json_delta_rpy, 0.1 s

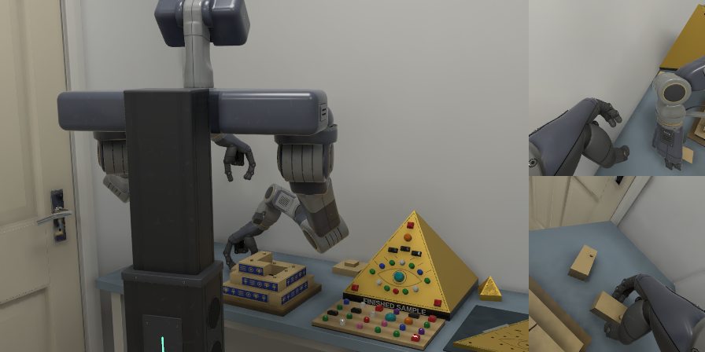R 524 97 828, 0 0 -100, 4 100 0, 44, tips 15 17 124, 24 76 125, 6 76 125, -10 41 66, -22 39 59. L 591 122 1082, 0 0 -100, -76 64 0, 42, tips 15 -18 124, 24 -75 125, 7 -75 125, -10 -40 66, -21 -39 59. Base. Camera -1164 -520 1423, 94 30 -18, 30 -95 -2

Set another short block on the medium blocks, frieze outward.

{"right": {"grip": 0.41, "thumb": {"thumb_x": -0.2, "thumb_y": 3.8, "thumb_z": -0.1}, "index": {"index_x": 0.0, "index_y": -4.0, "index_z": 0.0}, "middle": {"middle_x": 0.0, "middle_y": -3.6, "middle_z": 0.0}}}
